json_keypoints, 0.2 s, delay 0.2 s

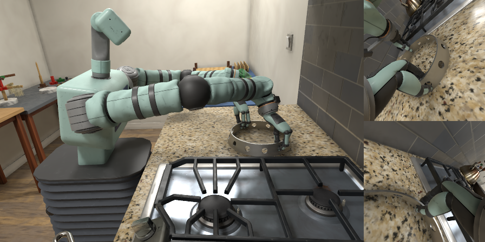R 667 -156 141, 0 0 -100, 42 -91 0, 0, tips 13 31 105, 18 42 105, 4 44 104. L 578 37 139, 1 0 -100, -42 91 0, 5, tips 13 -31 104, 18 -49 105, 3 -49 105. Base. Camera 388 -868 547, -5 92 -38, 100 2 -7
{"right": {"points": [666.4, -156.5, 260.8, 662.6, -146.9, 140.9, 671.1, -165.0, 140.8], "thumb": [12.7, 30.9, 104.8], "index": [17.9, 42.5, 105.5], "middle": [3.6, 43.7, 104.4]}, "left": {"points": [577.2, 37.2, 258.6, 572.4, 48.7, 138.6, 583.1, 25.8, 138.7], "thumb": [12.9, -31.1, 104.3], "index": [17.5, -48.5, 105.2], "middle": [3.1, -49.3, 105.4]}, "base": [0.0, 0.0, 0.000]}

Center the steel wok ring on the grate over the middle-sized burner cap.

{"right": {"points": [666.1, -156.1, 261.0, 662.2, -146.3, 141.0, 670.9, -164.9, 141.0], "thumb": [14.8, 54.7, 94.5], "index": [16.4, 28.9, 99.3], "middle": [3.5, 38.5, 101.9]}, "left": {"points": [577.0, 37.7, 258.7, 573.3, 47.1, 138.7, 582.0, 28.5, 138.8], "thumb": [13.0, -37.3, 102.5], "index": [17.4, -45.7, 104.2], "middle": [3.1, -47.9, 104.5]}, "base": [0.0, 0.2, 0.000]}
